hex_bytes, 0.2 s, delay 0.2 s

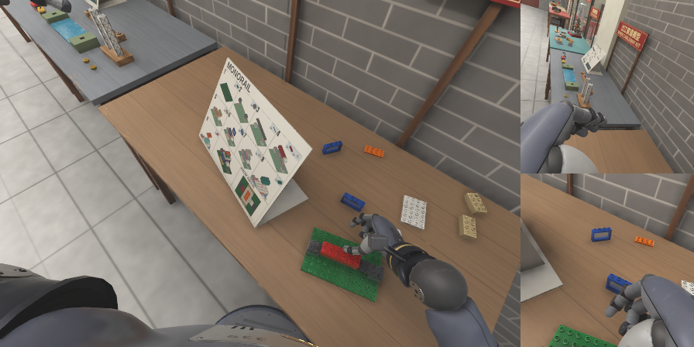R 218 575 215, -43 88 19, 40 0 92, 32, tips 15 14 124, 15 80 125, 6 43 74, -10 41 64, -22 39 58. L -278 121 370, 54 56 63, 72 8 -69, 96, tips 15 12 123, 21 -106 124, 4 -106 125, -13 -107 122, -28 -104 102. Base. Head 13 55. Camera 681, 0 82 57, 100 0 0

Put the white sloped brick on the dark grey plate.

70F9BF73C89A8406E6A798008008008008008008008008008008008008097FF80D800800800800800800000800800800800800800800800800800800800800800800800800800800800
